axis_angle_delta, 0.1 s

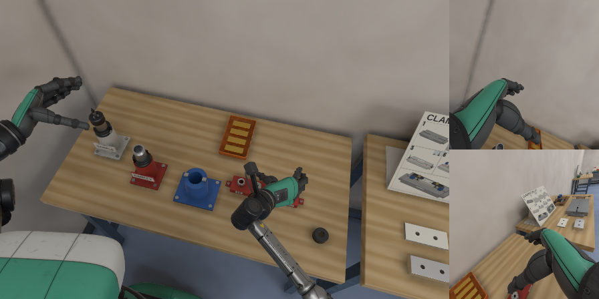R 521 -331 271, 73 15 -66, 29 -95 10, 96, tips 15 -12 123, 21 106 124, 4 106 125, -13 107 122, -28 104 102. L 449 152 517, 56 -74 -37, -83 -52 -22, 96, tips 15 12 123, 21 -106 124, 4 -106 125, -13 -107 122, -28 -104 102. Base. Camera 93 -269 1046, 51 12 -85, 25 -97 1

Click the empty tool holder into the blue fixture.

right position: -1.4 -1.2 -1.9; rotation: 0.48 0.44 -0.76 8.6; thumb: 0.0 0.0 0.0; index: 0.0 0.0 0.0; middle: 0.0 0.0 0.0; ring: 0.0 0.0 0.0; little: 0.0 0.0 0.0
left position: 0.0 0.0 0.0
